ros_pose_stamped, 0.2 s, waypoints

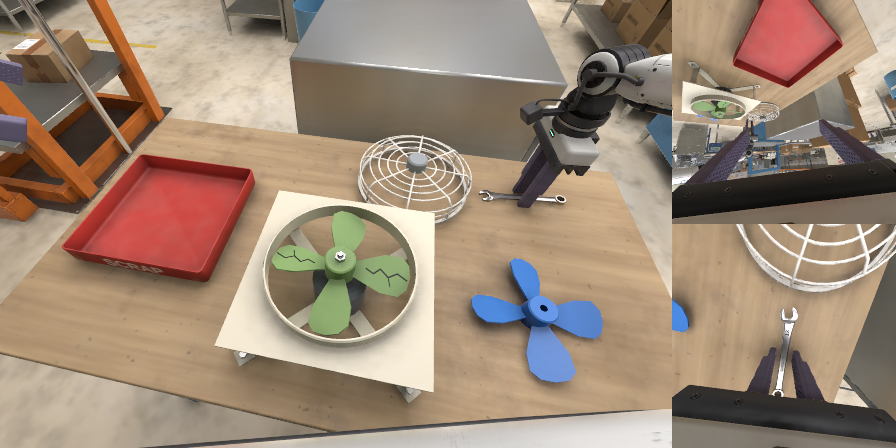R 550 -422 12, 0 0 -100, 98 -17 0, 29. L 488 338 298, 40 -72 -56, 87 50 -1, 128. Base. Head -4 53. Camera 144 -4 489, 60 -4 -80, -7 -100 0
right_pose: {position: {x: 0.5505, y: -0.4224, z: 0.0124}, orientation: {x: 0.766, y: 0.643, z: 0.000, w: 0.001}}
right_gripper: {position: 0.0295}
left_pose: {position: {x: 0.4882, y: 0.3382, z: 0.2977}, orientation: {x: 0.441, y: 0.767, z: -0.239, w: 0.400}}
left_gripper: {position: 0.1280}
base: {forward: 0.0000, left: 0.0000, turn_left: 0.000}
head: {pan: -0.067, tilt: 0.927}

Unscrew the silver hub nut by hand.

right_pose: {position: {x: 0.5504, y: -0.4227, z: 0.0130}, orientation: {x: 0.765, y: 0.644, z: 0.002, w: 0.001}}
left_pose: {position: {x: 0.4904, y: 0.2554, z: 0.2902}, orientation: {x: 0.565, y: 0.671, z: -0.262, w: 0.402}}
base: {forward: -0.0001, left: 0.0001, turn_left: 0.000}
head: {pan: -0.066, tilt: 0.927}
